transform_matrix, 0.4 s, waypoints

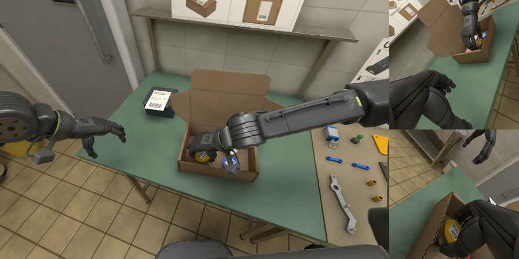R 385 -49 904, 9 -4 -99, 41 91 0, 44, tips 13 12 105, 18 67 105, 3 69 105, -11 65 102, -23 64 92. L 392 213 981, 0 0 -100, -62 79 0, 68, tips 13 1 105, 18 -79 105, 3 -80 105, -11 -80 102, -23 -81 89. Base. Camera 129 -5 1357, 63 -5 -77, -7 -100 0
right matrix: -0.909 0.407 0.093 0.385 0.404 0.914 -0.043 -0.049 -0.102 -0.002 -0.995 0.904; gripper: 0.044; thumb: 0.013 0.012 0.105; index: 0.018 0.067 0.105; middle: 0.003 0.069 0.105; ring: -0.011 0.065 0.102; little: -0.023 0.064 0.092
left matrix: -0.787 -0.617 -0.004 0.392 -0.617 0.787 -0.001 0.213 0.004 0.002 -1.000 0.981; gripper: 0.068; thumb: 0.013 0.001 0.105; index: 0.018 -0.079 0.105; middle: 0.003 -0.080 0.105; ring: -0.011 -0.080 0.102; little: -0.023 -0.081 0.089
base: 0.000 0.000 0.000

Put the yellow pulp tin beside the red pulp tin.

right matrix: -0.909 0.406 0.095 0.384 0.404 0.914 -0.040 -0.049 -0.103 0.002 -0.995 0.872; gripper: 0.029; thumb: 0.013 0.035 0.099; index: 0.017 0.055 0.103; middle: 0.003 0.060 0.104; ring: -0.011 0.062 0.102
left matrix: -0.787 -0.617 -0.005 0.392 -0.617 0.787 -0.001 0.214 0.004 0.002 -1.000 0.981; gripper: 0.069; thumb: 0.013 0.001 0.104; index: 0.018 -0.080 0.105; ring: -0.011 -0.079 0.102; little: -0.023 -0.081 0.090
